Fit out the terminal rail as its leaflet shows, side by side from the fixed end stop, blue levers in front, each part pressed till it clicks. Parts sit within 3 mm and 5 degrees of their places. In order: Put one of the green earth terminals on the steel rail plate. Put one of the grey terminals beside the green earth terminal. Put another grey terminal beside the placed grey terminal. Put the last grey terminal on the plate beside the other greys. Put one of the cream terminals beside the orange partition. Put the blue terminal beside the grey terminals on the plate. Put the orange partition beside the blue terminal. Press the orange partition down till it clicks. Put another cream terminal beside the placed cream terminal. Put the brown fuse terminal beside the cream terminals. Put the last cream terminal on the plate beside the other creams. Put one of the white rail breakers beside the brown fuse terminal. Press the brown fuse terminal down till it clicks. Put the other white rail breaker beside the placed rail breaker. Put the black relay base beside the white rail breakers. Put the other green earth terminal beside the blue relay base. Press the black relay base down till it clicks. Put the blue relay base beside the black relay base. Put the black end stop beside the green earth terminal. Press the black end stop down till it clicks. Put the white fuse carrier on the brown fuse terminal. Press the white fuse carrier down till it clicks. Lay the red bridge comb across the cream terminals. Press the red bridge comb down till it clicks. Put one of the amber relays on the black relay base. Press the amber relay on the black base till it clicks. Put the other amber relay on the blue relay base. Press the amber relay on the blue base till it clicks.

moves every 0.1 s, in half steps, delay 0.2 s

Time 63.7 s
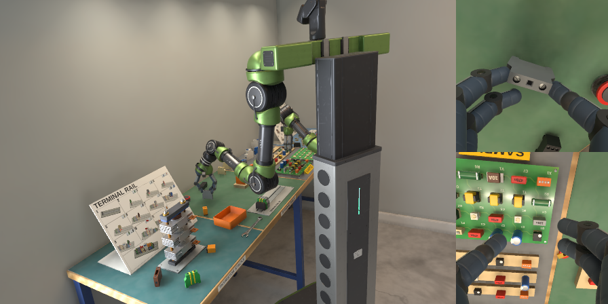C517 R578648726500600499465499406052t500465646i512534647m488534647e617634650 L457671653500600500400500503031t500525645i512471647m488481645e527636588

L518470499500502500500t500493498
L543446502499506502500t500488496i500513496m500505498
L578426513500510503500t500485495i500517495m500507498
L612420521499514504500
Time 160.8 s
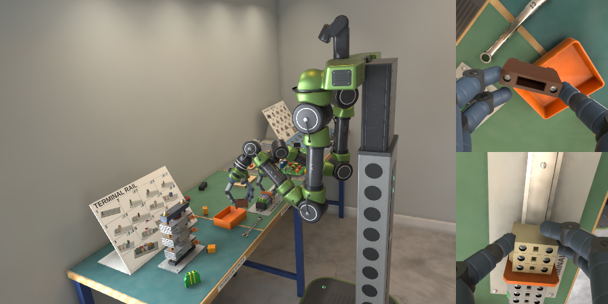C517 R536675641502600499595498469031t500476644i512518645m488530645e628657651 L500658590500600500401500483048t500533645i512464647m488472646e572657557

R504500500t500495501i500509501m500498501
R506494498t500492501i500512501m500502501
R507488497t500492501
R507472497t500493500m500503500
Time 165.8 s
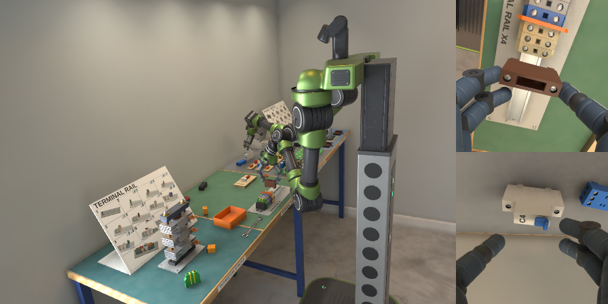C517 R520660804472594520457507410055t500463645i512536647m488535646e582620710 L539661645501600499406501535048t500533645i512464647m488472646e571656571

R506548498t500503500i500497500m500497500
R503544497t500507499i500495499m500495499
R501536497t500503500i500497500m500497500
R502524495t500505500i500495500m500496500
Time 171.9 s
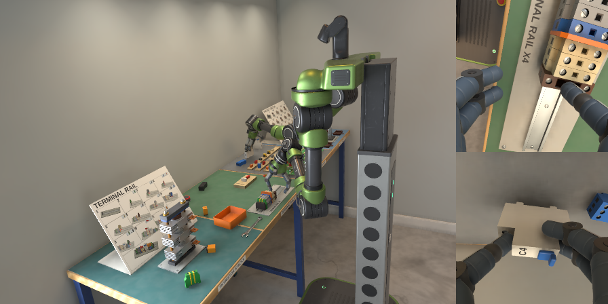C517 R522667805473594520457507410033t500474645i512518645m488530647e583620710 L548672639495600495407497536060t500539645i512462647m488462647e574657559

Rm500487497 L505540487
Rm500489497
R497498499m500489498 Lt500498502
Rm500490498 L500536489t500497503
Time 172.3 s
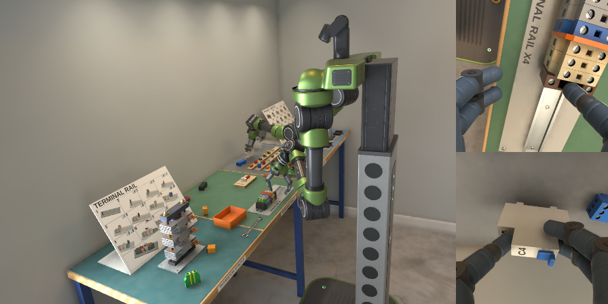C517 R522667805473594520457507410034t500473646i512520645m488530647e583619710 L549673639492600498407493536062t500541644i512462647m488462646e574657556

Rt500506499i500501500
hold
R500494496t500505499 L499532492t500497503
R504480483502500499500i500501500 L497512497t500496503
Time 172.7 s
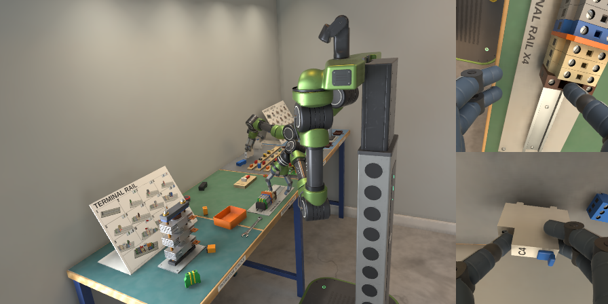C517 R522667805473594520457507410035t500473646i512521645m488530647e583619710 L549673638491600499407492536062t500541644i512462647m488462646e574657556

R507464465502498499500t500507498i500499500m500488497 L494490502t500496503
R502444428502494499500t500509497i500498499m500486496 L494478502t500496503
R492432390502488499500t500510497i500497499 L493470499t500495501i500504500m500504500
R479432359500480500500 L475450482498494494500t500495498
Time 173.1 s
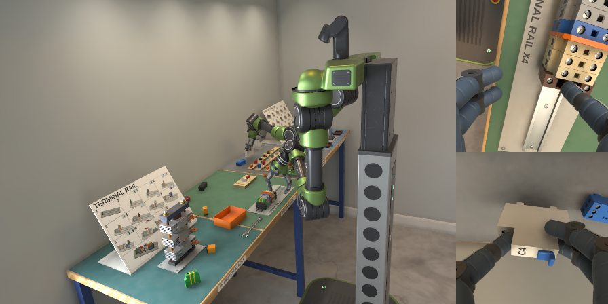C517 R522663800473594521458508410034t500474646i512520645m488530647e584624707 L548672639494600495407496536058t500538647i512462647m488462646e574657559

R470438343497476499500t500511497i500497499m500484496 L452438464502490499500t500499498i500503500
R462450338497470499500 L416436445504480500500
R457460338496468500500 L390448429502474499500
R456468336496466500500 L373460417501468497500
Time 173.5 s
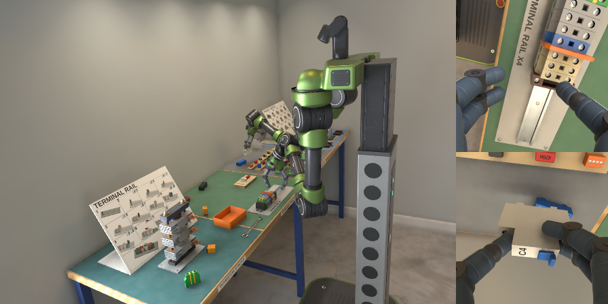C517 R519653780471594518467508406032t500474645i512518644m488530647e586633697 L543664636496600495406498533052t500534646i512465647m488465646e573657562

R458472335496466500500 L371468407501468497500
R463474335496464502500 L376474398502466499500
R467476336496462502500t500510498i500501501m500485497 L383478389500466500500
R472478336496460502500 L393482380500466500500
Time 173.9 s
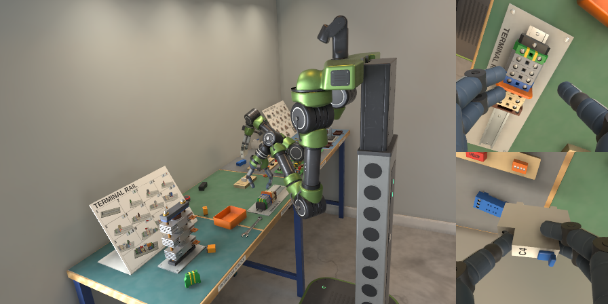C517 R511647749468594510488506401032t500474645i512517644m488530647e587641683 L520657620499600496401500514053t500535646i512466647m488465646e571657562

R476480336496458500500 L399484374500466500500
R481482337496458500500t500508498i500501500m500486497 L409486367500466500500
R485484337497458499500t500506498i500501500m500487497 L417488361500464500500
R491484336497456499500t500505498i500502500m500488497 L429488354500464500500
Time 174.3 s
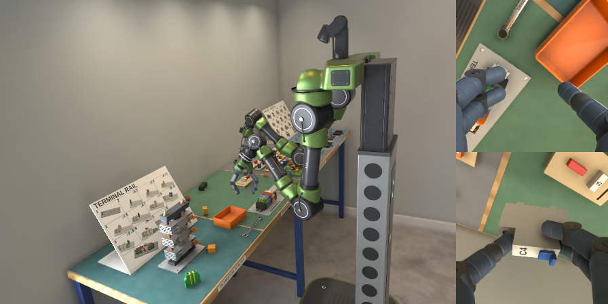C517 R508644726466594502508505400032t500475646i512518645m488531647e588644675 L505654603501600497400501496053t500535646i512466647m488465646e569657562

R498486338497456499500t500505499i500502501 L440490349501464502500
R504486340498454501500t500507499m500486497 L451490345501466502500
R511488341498454501500t500511497i500498499m500484496 L463490342501466502500
R515488341498452501500i500497499 L476490341499466503500
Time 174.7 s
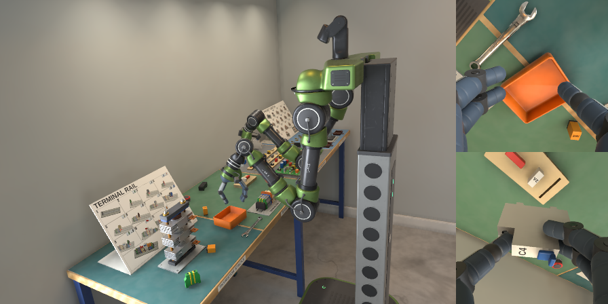C517 R506642698468594493532504405034t500474646i512520645m488530647e590647666 L493653579502600499403501476053t500535646i512466647m488465646e566657560

R522488343498452501500m500486497 L488492340499466503500
R528490345498452501500t500509498i500499500m500487497 L499494340499464503500
R533488347498452501500 L511494341499466503500
R538490349500450500500t500508498i500501500 L520494352499468503500
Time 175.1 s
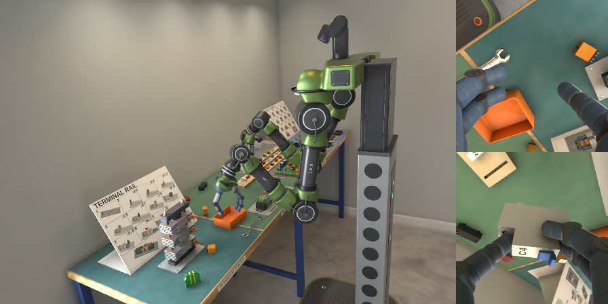C517 R509640671470594484557504418032t500475645i512518645m488530647e594650658 L489651552501600500409501458053t500535646i512466647m488465646e564657557

R544490353500448500500m500487497 L525494370499472503500
R549492355500448500500t500507498i500502500 L525496400498478501500
R551492359498448501500m500488497 L522496428498484501500
R548492367498452501500m500486496 L515498459498490501500
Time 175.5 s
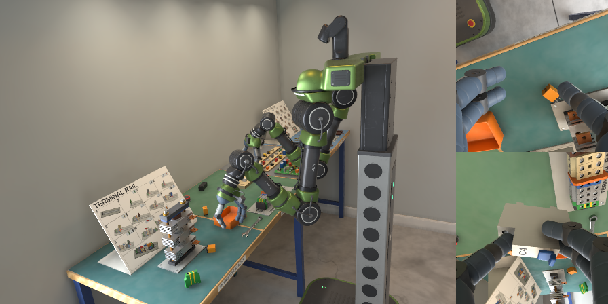C517 R516638643477594476580505440033t500474645i512518645m488530647e599652649 L492650526500600501419500441053t500535646i512466647m488465646e564657553

R541494382498456501500t500509498i500499500m500485496
R526494407500466500500t500511497i500498500m500484496
R511496434500474500500t500512497i500497500m500483496
R503496462m500484496
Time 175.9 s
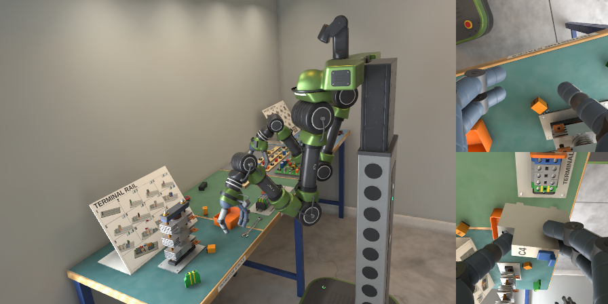C517 R523637622483594471593505463033t500474645i512519645m488530647e602653644 L494650521500600500422500438053t500535646i512466647m488465646e564657552

Rt500510497m500486496
Rt500509498i500501500m500486497
R503498501498500501500t500507498i500502500m500487497
Rt500506498i500503500m500488497
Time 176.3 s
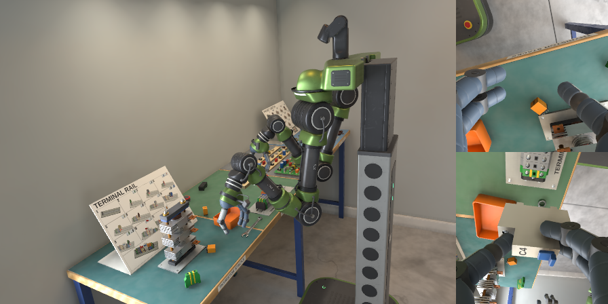C517 R524637617485594470595505469032t500475645i512517645m488530647e601652643 L494650521500600500422500438053t500535646i512466647m488465646e564657552

Rt500506499
Rt500507498i500501500m500486496 L503498501
Rt500511498i500498500m500484496
R503502503t500513496i500496499m500483495 L503496503
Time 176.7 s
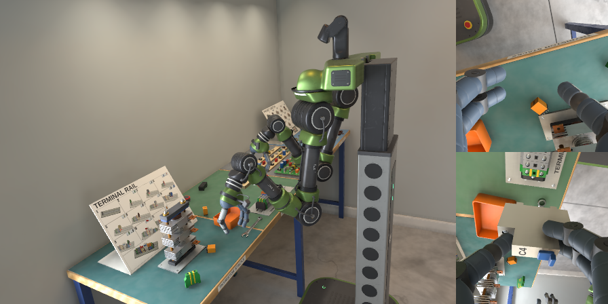C517 R524637617485594470595505469034t500474646i512519645m488530647e601652643 L494650521500600500422500438053t500535646i512466647m488465646e564657552

R504502505
Rt500511497i500499500m500485497
Rt500509498m500485497 L503498503
Ri500501501m500485497
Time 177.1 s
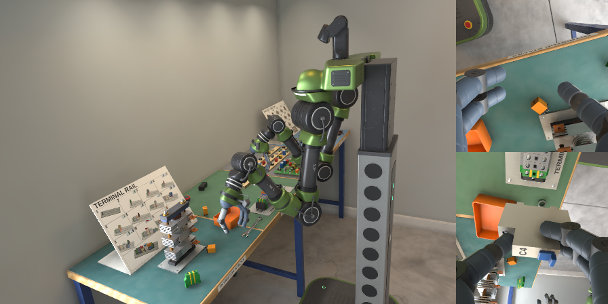C517 R524638618485594470595505469031t500475645i512516644m488530646e601653643 L494650521500600500422500438053t500535646i512466647m488465646e564657552

Rt500508498i500502500
Rt500507498i500502500m500486497
Rt500506498m500487497 B500498500
Rt500507498m500485496 B500489500
Rt500509498i500499500m500484496 L504498500 B500474500
Rt500511497i500498499m500482495 B500458501
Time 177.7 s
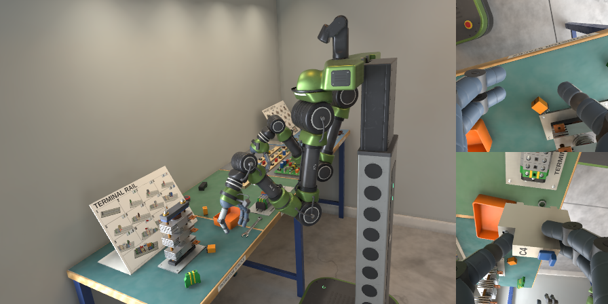C517 R524638618485594470595505469033t500474645i512518645m488531647e602653645 L494650522500600500422500438053t500535646i512466647m488465646e565657553

Rt500512497i500497499 B500447501
Rt500511497i500498500 B500442500
Rm500483496 B500444500
Rt500510498i500501501m500485497 B500453500
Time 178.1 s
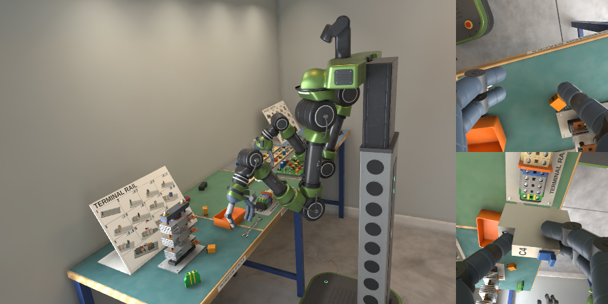C517 R533638634485594470595505469032t500475645i512516644m488530646e613653662 L504650537500600500422500437053t500535646i512466647m488465646e575657571

B500467501
Rt500508498i500502500m500486497 B500484500
Rt500506498i500502500m500487497
Rt500505499i500503501m500488498
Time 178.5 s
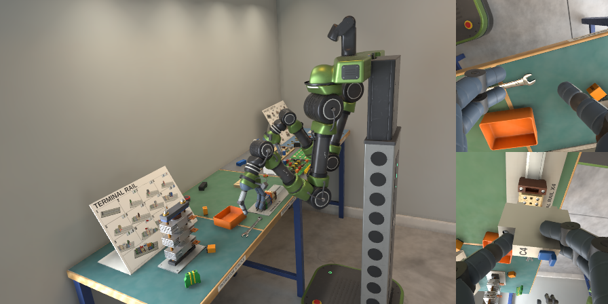C517 R542637649485594469595505469032t500475646i512517645m488531647e619653674 L513649553500600499422499437053t500535646i512466647m488465646e582657583

Rm500487497
R503498503t500507498i500501500m500485496
Rm500486497
hold
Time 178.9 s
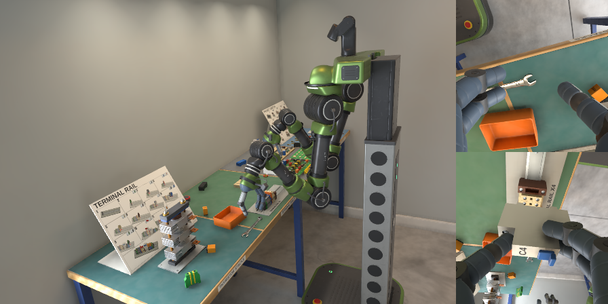C517 R541638648485594470595505469034t500474646i512519645m488530647e619653674 L512650551500600500422500437053t500535646i512466647m488465646e582657583

Rt500508498i500499500m500486497
Rt500510497i500498499m500485496
Rm500484496
hold
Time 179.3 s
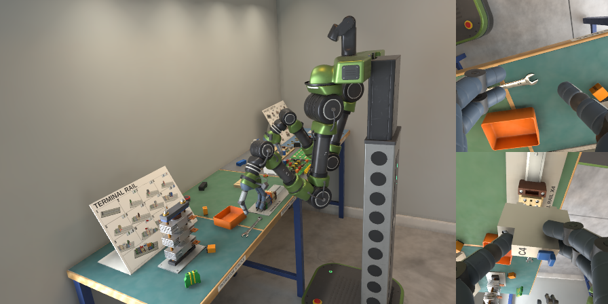C517 R542638649485594470595505469034t500474646i512519645m488530647e620653675 L513650553500600500422500437053t500535646i512466647m488465646e582657583

Ri500499500
Rt500511497
R503500501m500483496 L503500501
R503510501t500510497m500484496e500512500 L502512499e500512500
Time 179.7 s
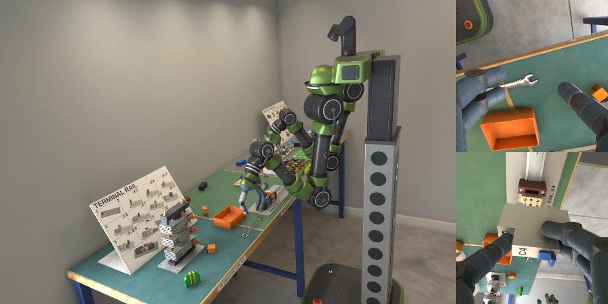C517 R542638649485594470595505469032t500474645i512517644m488530647e620653675 L512650552500600500422500437053t500535646i512466647m488465646e582657583

R502528499m500485496e498530501 L502528499e500530500
R503548501e503546501 L503548501e503546501
R503560501e507556501 L503560501e508554503
R503562501t500509498m500484496e507556501 L503562501e508554503
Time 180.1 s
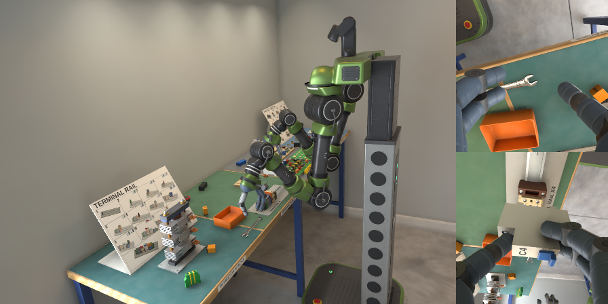C517 R542639649485594470595505469032t500475645i512517644m488530647e620654675 L512652552500600500422500437053t500535646i512466647m488465646e583658583

R503556501e503554501 L504556500e504554500
R504550500e497552499 L504550500e498554501
R504538500e488550497 L503538501e488552497
R503522501e488534497 L503522501e488536497
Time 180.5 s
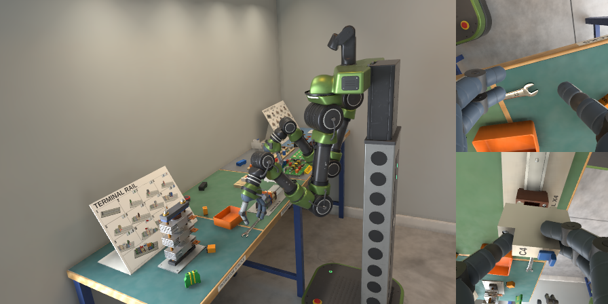C517 R542651649485594470595505469032t500474645i512517644m488530647e621666675 L512663552500600500422500437053t500535646i512466647m488465646e584670584

hold
Rt500509498i500501500 L503500501
R504500500
hold
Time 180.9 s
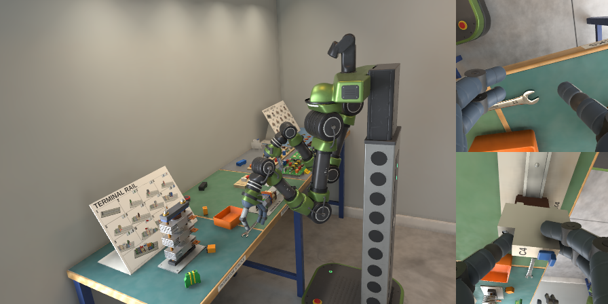C517 R542655649485594470595505469032t500474645i512517644m488530647e619670675 L512667552500600500422500437053t500535646i512466647m488465646e582674583

hold
hold
R501488502
R502476504503502501500
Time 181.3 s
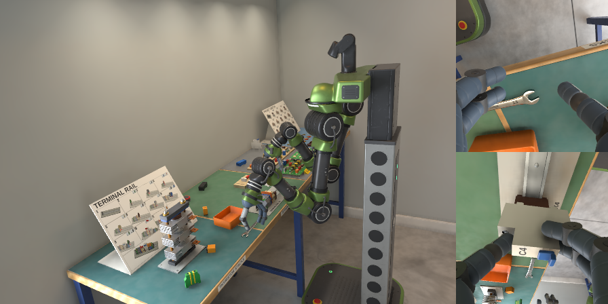C517 R542655649485594470595505469033t500474645i512518644m488530647e620670675 L512667552500600500422500437053t500535646i512466647m488465646e582674583

R500470504503502503500
R502472504503504503500
hold
R503490501
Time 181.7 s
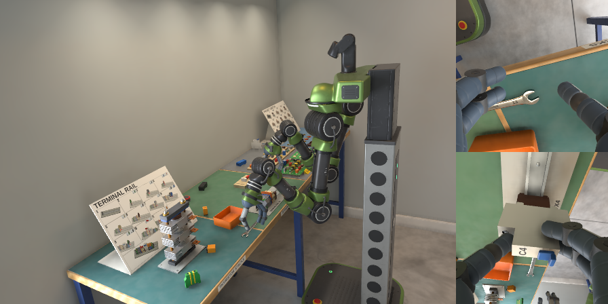C517 R541652649484594471595506468033t500474645i512518644m488530647e617669674 L512667552500600500422500437053t500535646i512466647m488465646e582674583

hold
hold
hold
R501520497500498500500
R500544494
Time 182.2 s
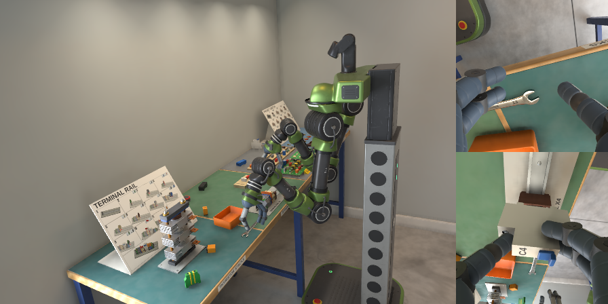C517 R541650649483594472594507467033t500474645i512518644m488530647e616669673 L512667552500600500422500437053t500535646i512466647m488465646e582674583

R500570496
R501578497
R501576497
R500564496
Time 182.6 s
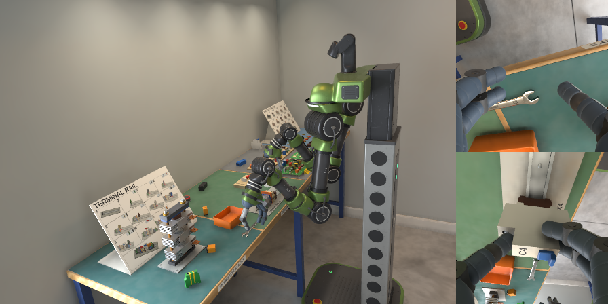C517 R541658648484595472595506468033t500474645i512518644m488530647e620670674 L512667552500600500422500437053t500535646i512466647m488465646e582674583

R500548494
R501534497
R502526499
R503524501
